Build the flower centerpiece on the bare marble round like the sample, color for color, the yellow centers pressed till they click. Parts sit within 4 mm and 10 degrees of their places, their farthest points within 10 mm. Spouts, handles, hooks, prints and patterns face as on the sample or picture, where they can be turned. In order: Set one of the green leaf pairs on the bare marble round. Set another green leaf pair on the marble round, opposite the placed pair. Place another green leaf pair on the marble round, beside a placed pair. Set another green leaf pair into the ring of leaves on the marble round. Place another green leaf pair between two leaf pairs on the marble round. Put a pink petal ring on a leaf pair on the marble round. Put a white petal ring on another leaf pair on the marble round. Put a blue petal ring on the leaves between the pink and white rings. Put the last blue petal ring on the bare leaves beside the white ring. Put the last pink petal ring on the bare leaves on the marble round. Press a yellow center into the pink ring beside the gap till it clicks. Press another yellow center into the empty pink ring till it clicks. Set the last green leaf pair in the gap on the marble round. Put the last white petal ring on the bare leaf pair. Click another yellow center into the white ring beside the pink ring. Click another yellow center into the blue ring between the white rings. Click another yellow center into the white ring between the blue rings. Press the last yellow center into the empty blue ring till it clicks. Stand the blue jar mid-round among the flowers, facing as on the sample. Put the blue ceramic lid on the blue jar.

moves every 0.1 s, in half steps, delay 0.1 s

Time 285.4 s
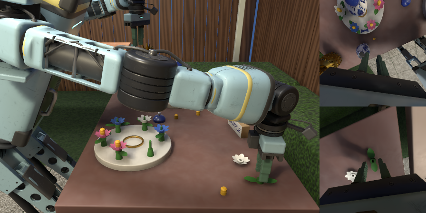C524 R566611390500600501485501401032e495538365 L476555542500600500432500426022e431520601

R500522500
R500518500
hold
hold
R500500500500500500483
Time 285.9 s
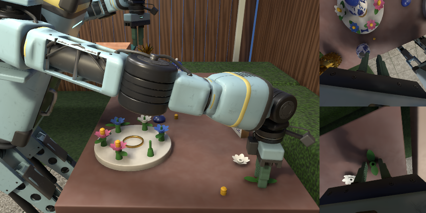C524 R566615390500600501485501401032e495541366 L476555542500600500433500426022e431520601

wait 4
R500500500500500500496
hold
hold
R500486500
R496472500
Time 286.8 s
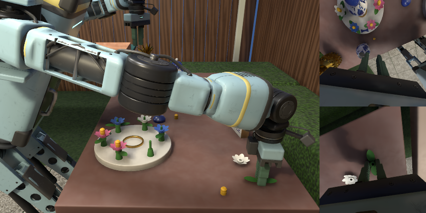C524 R566615390500600501485501401018e495541366 L476555542500600500433500426022e431520601

R476462507500498500500
R450462517500494500500
R425468524500492500500
R411474528502490502500
R403480532500488502500
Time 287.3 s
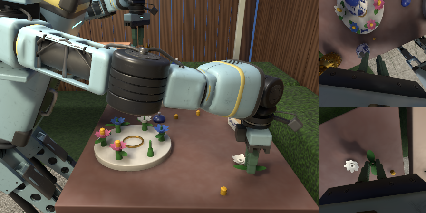C524 R556606393501600501489501401018e490536355 L476555541500600499433500426022e431520601

R403480534500488502500e469482453
R403480534500488502500e471482459
R403478532502488502500e473486465
R403480532502488502500
R403480532500490502500
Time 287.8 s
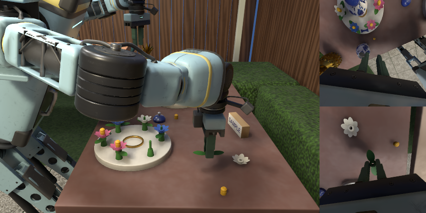C524 R530600402501600501500501400018e482532342 L476555542500600499433500426022e431520601

R401480533500488500500
R403478534500488500500
R407478532500488502500
R411482530500490502500e500492500
R431498522500492502500
